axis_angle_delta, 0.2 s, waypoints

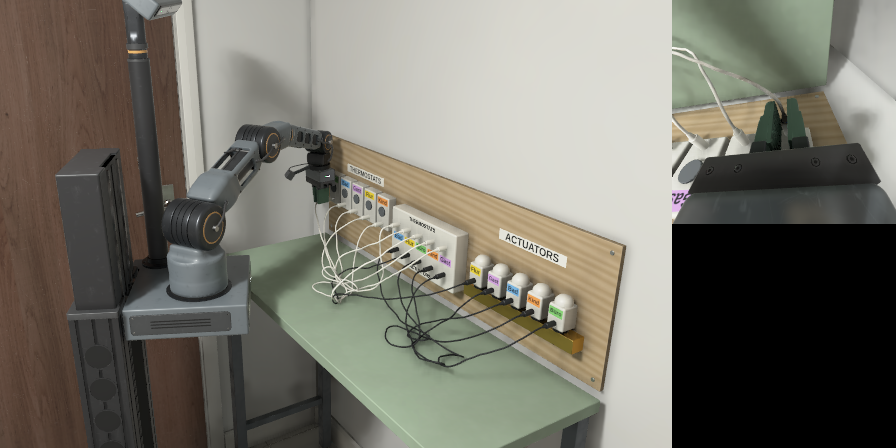R 402 522 161, 4 2 -100, -43 90 0, 11. Base. Camera 246 -1516 837, 9 93 -35, 99 -10 0

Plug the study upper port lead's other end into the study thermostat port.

position: 0.2 0.2 0.0; rotation: 0.43 -0.90 0.00 2.8; gripper: 0.0
base: 0.0 0.0 0.0
